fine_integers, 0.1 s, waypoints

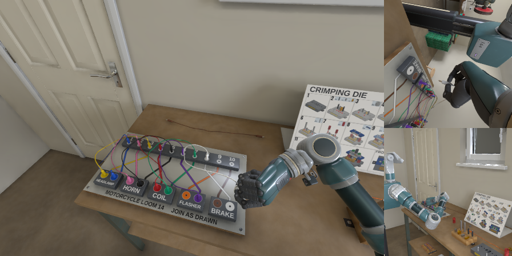R 368 -41 1004, 11 86 -50, -99 12 0, 0, tips 18 39 106, 19 59 107, 6 45 63, -10 43 56, -22 42 51. Base. Camera 133 16 1430, 70 18 -69, 24 -97 0
36761,-4052,100429,-14646,16594,8473,0,1765,3897,10572,1856,5898,10744,619,4548,6260,-1014,4339,5551,-2191,4170,5089,0,0,0

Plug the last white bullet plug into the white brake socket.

36529,-4284,94728,-14688,16475,8522,0,1866,4307,10356,1925,5497,10538,620,4495,6271,-1027,4369,5522,-2131,4099,5119,-76,-68,-7
